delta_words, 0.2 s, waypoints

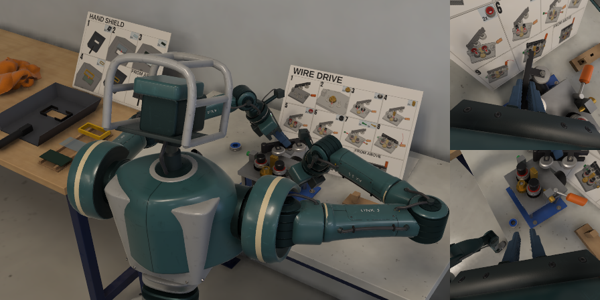R 123 1113 1480, -31 82 48, 83 -1 55, 20. L 112 1149 1747, 56 82 12, 21 0 -98, 13. Base. Camera 1268, -3 56 83, 100 6 0

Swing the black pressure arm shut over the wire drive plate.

R right 0 L right 1 near 9 cw 8 close 4 B500500500
